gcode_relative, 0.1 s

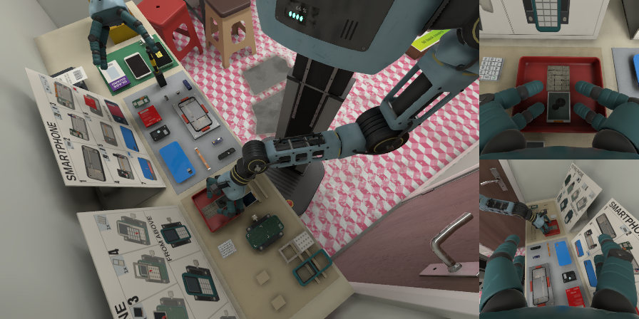R 303 -394 336, 49 70 -52, 80 -59 -6, 112, tips 19 -66 131, 19 66 131, -19 66 131, -19 -66 131. L 441 -73 17, 57 -25 -78, -40 -92 0, 39, tips 19 27 112, 19 -27 112, -19 -29 113, -19 29 113. Base. Camera 555 103 736, -35 -25 -90, -54 84 -3

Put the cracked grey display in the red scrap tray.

T2 G91 G1 X0.3 Y0.0 Z-0.3 A0.0 B0.0 C0.0 S38.5
T2 M100 (middle) 0.0 3.1 -1.3
T2 M100 (ring) 0.0 -3.0 -1.1
